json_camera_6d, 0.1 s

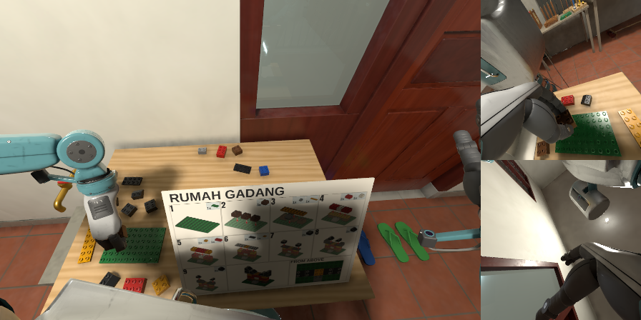R 288 -43 231, -6 -96 28, -61 -18 -77, 96, tips 15 -12 123, 21 106 124, 4 106 125. L -301 176 456, -21 59 78, -47 -76 45, 26, tips 15 -27 124, 20 -67 125, 4 -68 125. Base. Head 10 52. Camera 585, 0 -62 -78
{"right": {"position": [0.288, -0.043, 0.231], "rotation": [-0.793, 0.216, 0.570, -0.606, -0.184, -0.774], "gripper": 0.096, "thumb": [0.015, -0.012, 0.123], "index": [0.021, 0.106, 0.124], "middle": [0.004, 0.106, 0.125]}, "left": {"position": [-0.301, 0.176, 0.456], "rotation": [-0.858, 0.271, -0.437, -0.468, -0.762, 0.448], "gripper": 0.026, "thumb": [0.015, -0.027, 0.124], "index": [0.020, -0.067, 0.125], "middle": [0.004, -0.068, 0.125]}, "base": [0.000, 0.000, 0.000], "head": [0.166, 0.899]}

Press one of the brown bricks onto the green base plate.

{"right": {"position": [0.288, -0.043, 0.232], "rotation": [-0.793, 0.216, 0.569, -0.606, -0.184, -0.774], "gripper": 0.096, "thumb": [0.015, -0.012, 0.123], "index": [0.021, 0.106, 0.124], "middle": [0.004, 0.106, 0.125]}, "left": {"position": [-0.287, 0.191, 0.475], "rotation": [-0.917, 0.144, -0.373, -0.332, -0.792, 0.512], "gripper": 0.011, "thumb": [0.018, -0.054, 0.114], "index": [0.020, -0.048, 0.119], "middle": [0.004, -0.060, 0.122]}, "base": [0.000, 0.000, 0.000], "head": [0.166, 0.899]}
